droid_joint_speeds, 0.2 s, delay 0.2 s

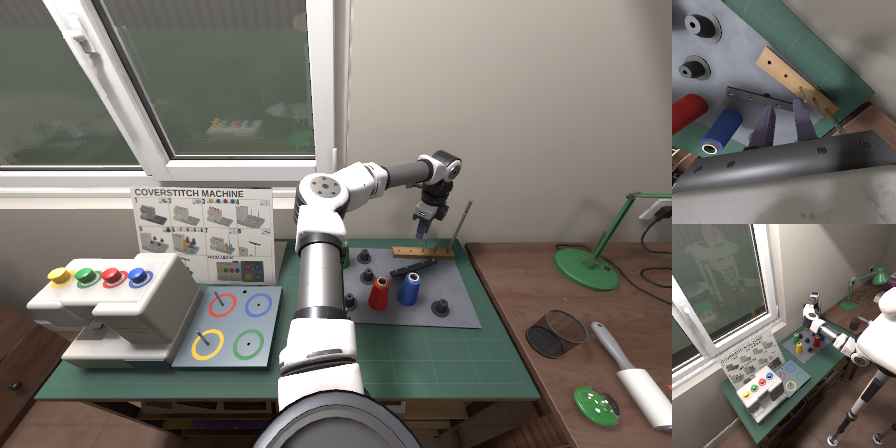R joints -10 100 101 72 77 84 71, 799 -268 137, -1 0 -100, 75 -66 -1, 26. Torso joints 621. Base. Head 0 42. Camera 254 0 659, 74 0 -67, 0 -100 0

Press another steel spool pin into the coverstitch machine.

[0.10, -0.03, 0.01, -0.13, 0.01, 0.01, 0.05, 0.77, 0.000, 0.000, 0.000, 0.00, 0.00, 0.00]
